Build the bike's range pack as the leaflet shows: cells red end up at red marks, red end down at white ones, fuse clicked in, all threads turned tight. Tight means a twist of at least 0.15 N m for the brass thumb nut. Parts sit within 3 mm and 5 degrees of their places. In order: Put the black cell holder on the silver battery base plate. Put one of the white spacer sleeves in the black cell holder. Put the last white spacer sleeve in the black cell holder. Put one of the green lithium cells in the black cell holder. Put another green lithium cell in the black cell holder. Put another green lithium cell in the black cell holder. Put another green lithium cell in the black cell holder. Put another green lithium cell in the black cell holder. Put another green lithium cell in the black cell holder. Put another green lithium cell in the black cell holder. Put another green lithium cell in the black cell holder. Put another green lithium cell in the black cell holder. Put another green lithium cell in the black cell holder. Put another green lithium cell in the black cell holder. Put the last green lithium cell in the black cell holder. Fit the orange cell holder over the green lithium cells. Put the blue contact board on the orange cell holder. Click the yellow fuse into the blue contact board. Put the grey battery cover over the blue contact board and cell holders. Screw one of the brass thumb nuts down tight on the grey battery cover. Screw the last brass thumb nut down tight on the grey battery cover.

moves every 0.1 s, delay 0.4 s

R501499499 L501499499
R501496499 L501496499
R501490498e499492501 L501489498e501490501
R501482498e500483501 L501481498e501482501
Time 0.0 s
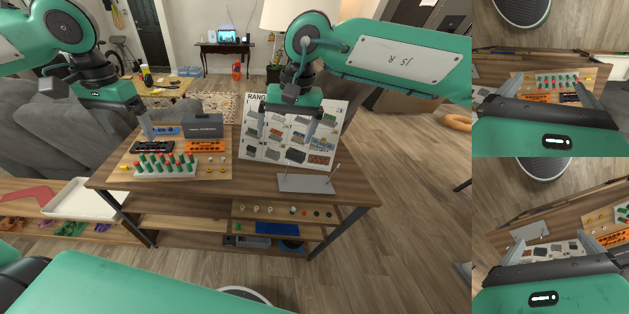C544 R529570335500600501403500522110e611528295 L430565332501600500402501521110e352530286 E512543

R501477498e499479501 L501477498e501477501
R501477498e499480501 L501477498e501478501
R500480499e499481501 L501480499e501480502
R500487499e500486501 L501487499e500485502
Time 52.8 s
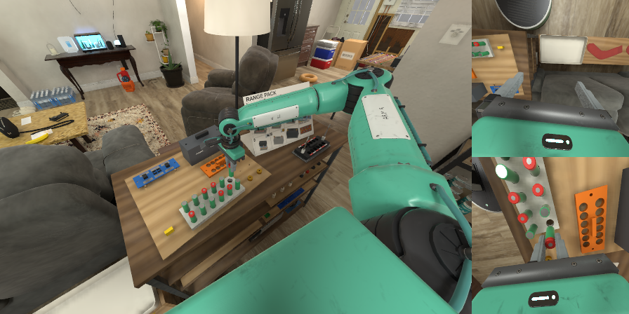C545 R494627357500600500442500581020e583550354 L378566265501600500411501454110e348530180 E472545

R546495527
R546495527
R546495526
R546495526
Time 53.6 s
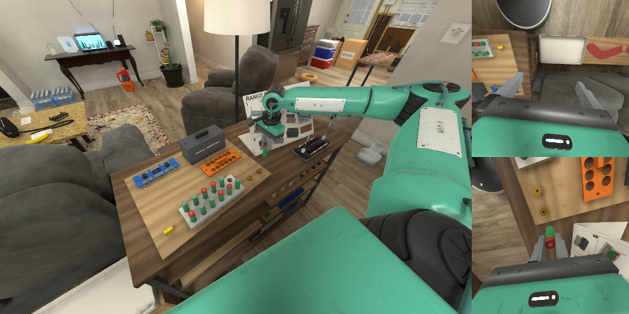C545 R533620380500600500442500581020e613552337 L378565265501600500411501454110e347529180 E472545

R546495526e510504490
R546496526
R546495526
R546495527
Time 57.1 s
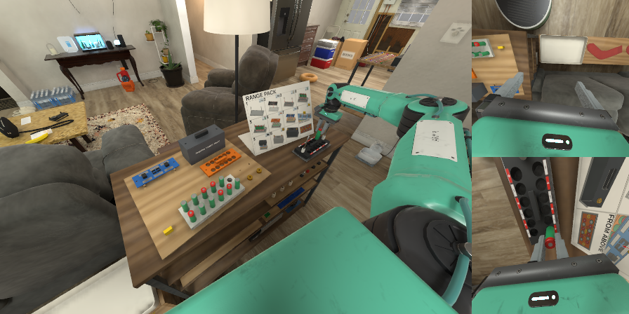C545 R611635424499600500442499581020e618560333 L378564265500600500411500454110e347529180 E472545

R500503499
R500503499
hold
hold
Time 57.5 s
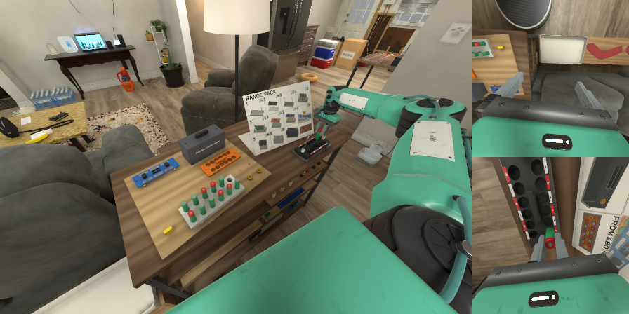C545 R611637424499600500442500581020e617561334 L378564265500600500411500454110e347529180 E472545

hold
R500500498500500500510
hold
hold
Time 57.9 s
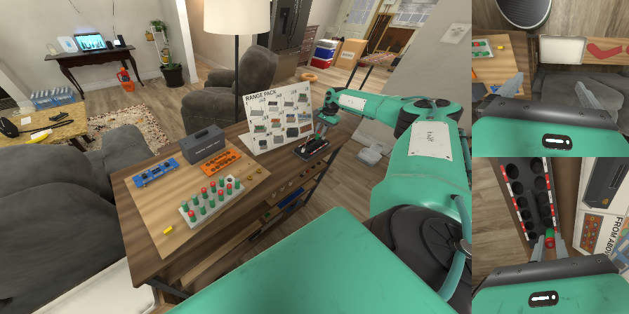C545 R611639425499600500442500581020e617561334 L378564265500600500411500454110e347529180 E472545

hold
R499496499
R499486499
R499473498
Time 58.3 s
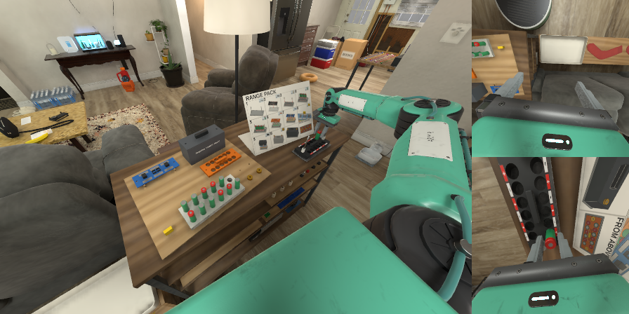C545 R611639424499600500442500581030e617561334 L378564265500600500411500454110e347529180 E472545

R497462496
R491457492e507487492
R481460485e510488489
R470467478e512492487
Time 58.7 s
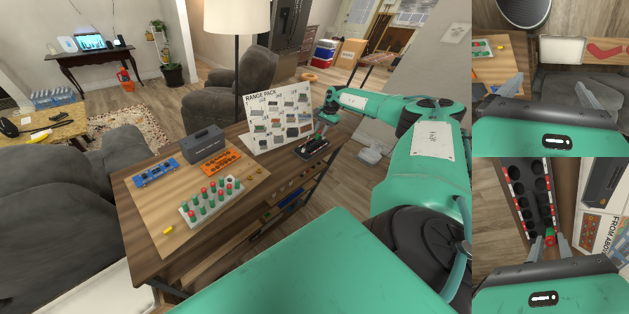C545 R611636424499600500442500581030e617561334 L378564265500600500411500454110e347529179 E472545

R463479472
R459489470499500500503
R458496469
R458499468
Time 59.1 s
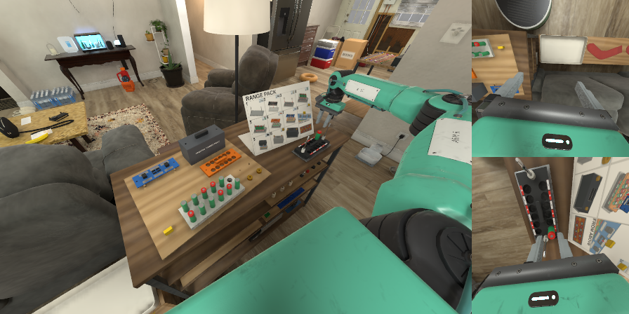C545 R605619420499600500442499581030e621556329 L378564265500600500411500454110e347529180 E472545

R457500468
R457501468
R457502468
R457503468
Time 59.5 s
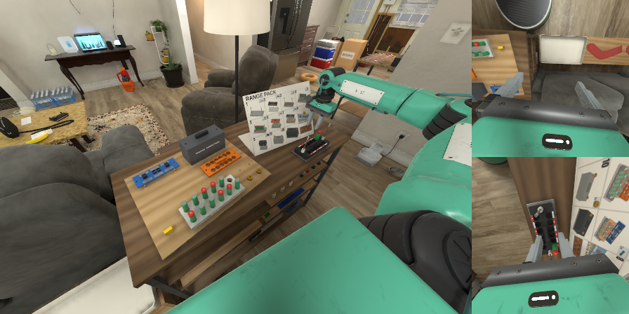C545 R587615408500600500442500581033e626556324 L378565265500600500411500454110e347529180 E472545

R457504468e494494506
R457504468500500500500
R457503469
R458504469
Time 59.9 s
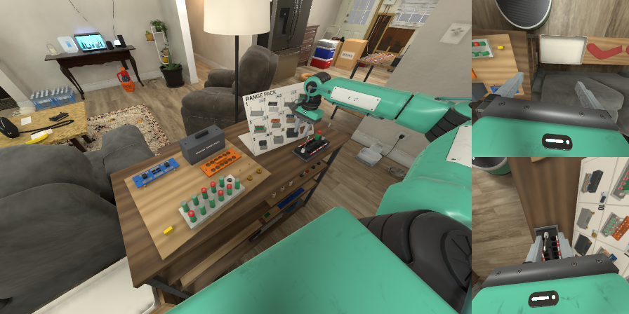C545 R571616396500600500442500581033e628557323 L378565265500600500411500454110e347529180 E472545

R458504469
R458504468
R458504469499500500500e478491520
R458503469e475488521
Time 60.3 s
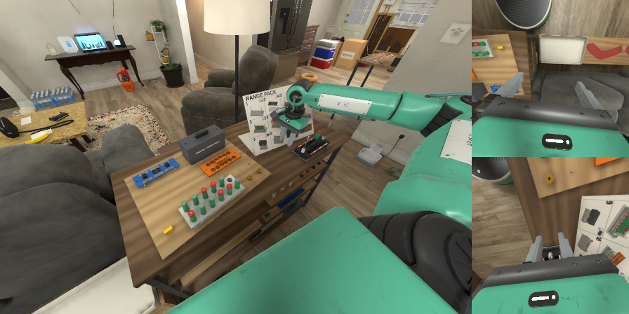C545 R550617382500600501442499581033e625555326 L378564265500600500411500454110e347529180 E472545

R458503469
R458504469
R459504469
R460505469
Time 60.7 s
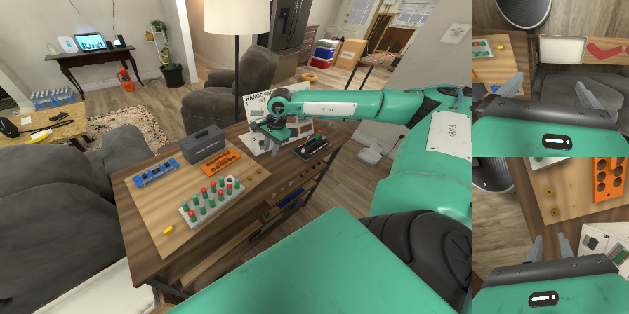C545 R531620369500600500442500581033e617553333 L378564265500600500411500454110e347529180 E472545

R462509471e461494521
R466514475500500500503
R478517484
R491517492
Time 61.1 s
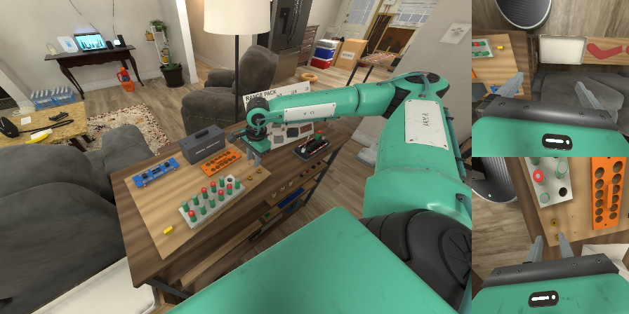C545 R512621355500600500442500581033e604549343 L378564265500600500411500454110e348529180 E472545

R499510497
hold
R501499499
hold
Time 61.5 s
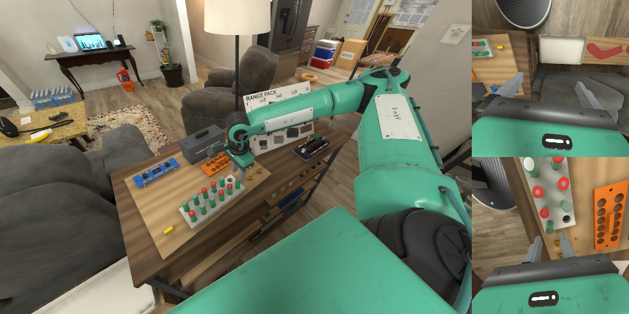C545 R500628347501600500442500581036e590548351 L378565265501600500411501454110e348529180 E472545

R500501500
R501508500
R502514499
R502516499
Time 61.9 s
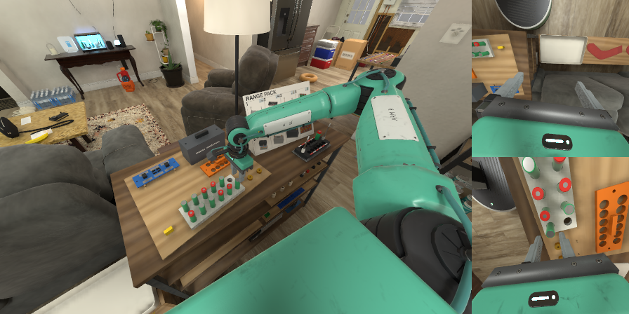C545 R499630346500600500442500581036e588550352 L378564265500600500411501454110e348529180 E472545

R501514499
R501514499
R501512499
R501507499e497502501
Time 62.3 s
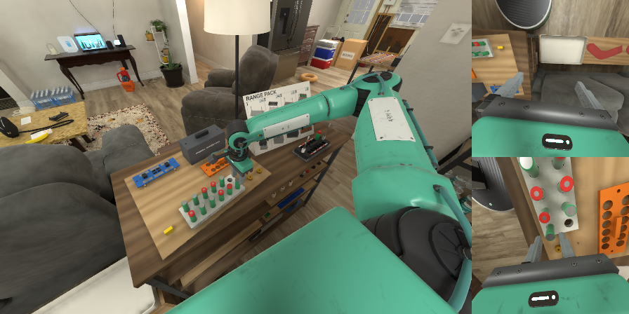C545 R500634346500600500442500581036e588551352 L378565265501600500411501454110e348529180 E472545

Re497497501
hold
R500498500500500501474
hold
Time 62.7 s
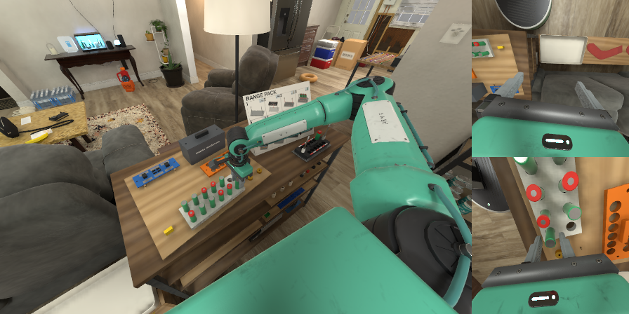C545 R500640346500600500442500581036e587554353 L378564265501600500411501454110e348529180 E472545

hold
hold
hold
hold
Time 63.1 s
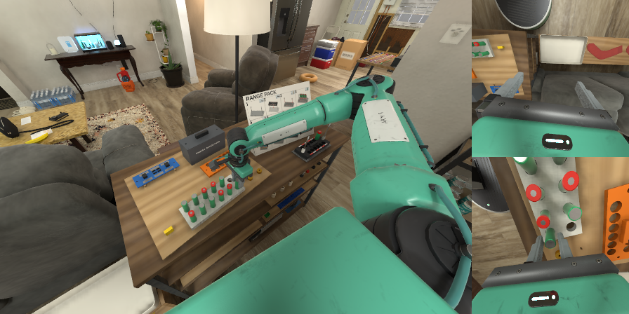C545 R500640346500600500442500581021e587554353 L378565265501600500411501454110e348529180 E472545

R501488499
R501475499
R503468501
R507468504
R518471512
R531475521
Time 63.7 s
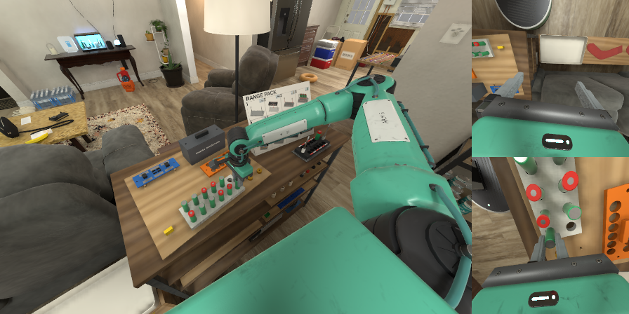C545 R500639346500600500442500581020e587553352 L378565265501600500411501454110e348529180 E472545

R539480526e537498479
R542485528e535499478
R542487529
R542488530
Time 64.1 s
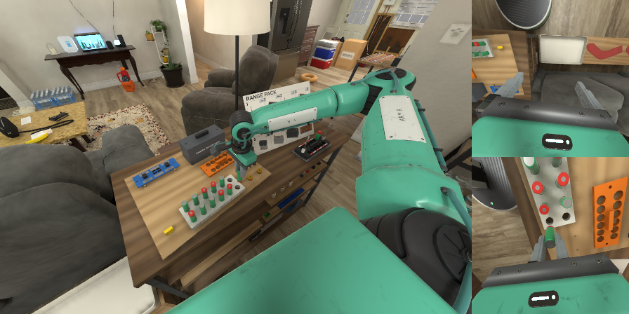C545 R504625349500600500442500581020e594549349 L378565265501600500411501454110e348529180 E472545

R542488530
R542488529
R542487529
R541487529
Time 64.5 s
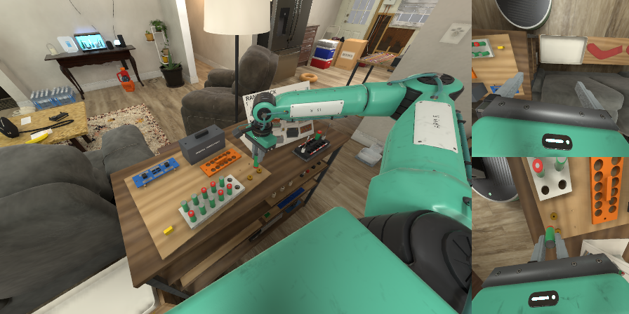C545 R521618361499600500442500581020e610549339 L378564265500600500411501454110e347529180 E472545

R542487529e513503487
R542487529e510500489
R541487529
R541488529
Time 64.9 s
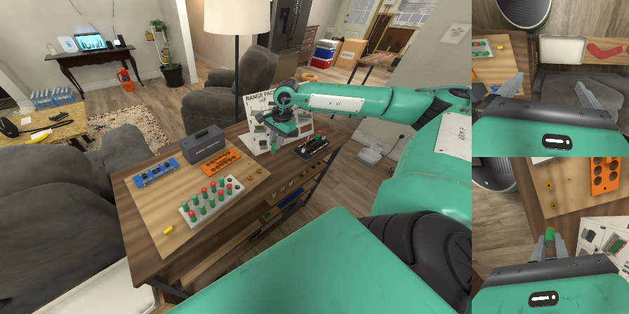C545 R540613374499600500442500581020e621553330 L378564265500600500411501454110e347529180 E472545

R542489530
R542492529
R542497529
R542502530
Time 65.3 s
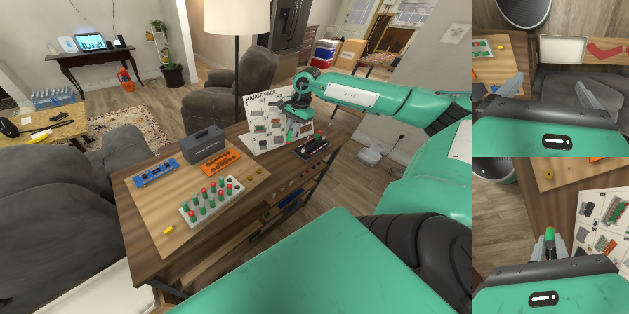C545 R558608387499600499442500581020e626554324 L378565265500600500411501454110e347529180 E472545

R541509529
R540515528e494497506
R539520528
R536523526
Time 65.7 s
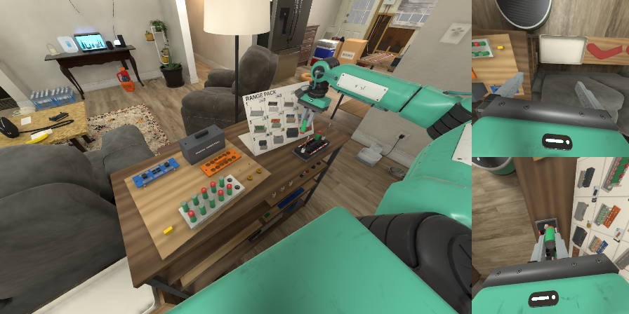C545 R574605399499600499442500581020e627555323 L378565265500600500411501454110e347529180 E472545

R531529522
R525531518
R514529510
R504527503
